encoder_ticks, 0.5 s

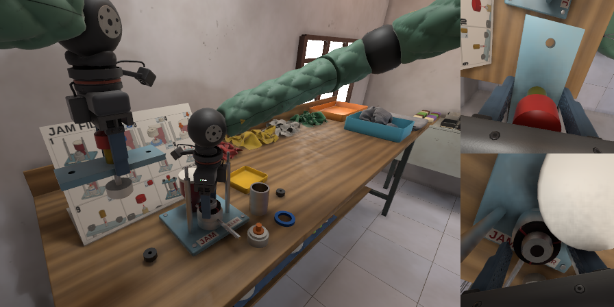R joints 69 23 -100 91 -111 72 -149, 727 20 72, 0 0 -100, 67 -74 0, 70. L joints 74 49 -87 109 76 -84 -30, 726 220 262, 0 0 -100, -100 0 0, 58. Torso joints 888. Base. Camera 330 309 443, 68 -61 -42, -66 -75 2
2835,2313,905,3088,784,2873,354,70,2888,2611,1057,3292,2918,1087,1710,58,888,0,0,2048

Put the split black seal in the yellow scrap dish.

2837,2315,906,3092,786,2876,355,44,2889,2611,1057,3293,2918,1085,1710,48,889,0,0,2048
